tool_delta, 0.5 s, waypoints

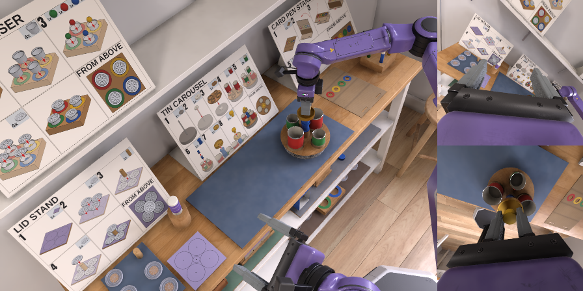R 146 973 875, 0 100 0, 25 0 97, 28. L -35 695 296, -72 26 65, 51 -44 74, 94. Camera 1173, -12 79 61, 99 15 0

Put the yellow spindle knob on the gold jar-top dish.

R499500502500501631491 L500500500500500500500
